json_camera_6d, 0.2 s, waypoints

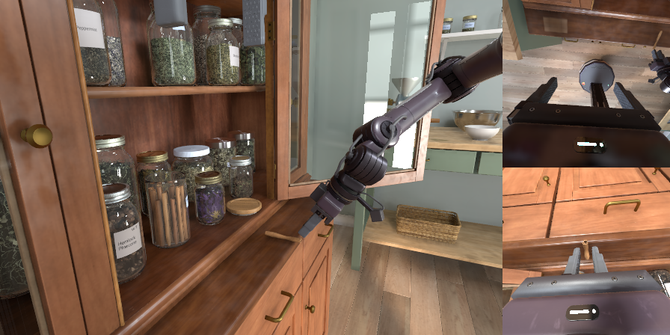R 132 147 712, -50 73 47, -46 24 -85, 22. L -25 -121 248, 3 97 25, 47 -24 85, 110. Camera 342, -2 -97 -26
{"right": {"position": [0.132, 0.147, 0.712], "rotation": [0.733, 0.644, -0.217, -0.463, 0.240, -0.853], "gripper": 0.022}, "left": {"position": [-0.025, -0.121, 0.248], "rotation": [-0.884, -0.098, 0.458, 0.467, -0.237, 0.852], "gripper": 0.110}}

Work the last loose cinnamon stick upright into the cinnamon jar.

{"right": {"position": [0.122, 0.161, 0.721], "rotation": [0.733, 0.645, -0.215, -0.462, 0.240, -0.854], "gripper": 0.022}, "left": {"position": [-0.026, -0.121, 0.248], "rotation": [-0.884, -0.098, 0.458, 0.467, -0.237, 0.852], "gripper": 0.110}}
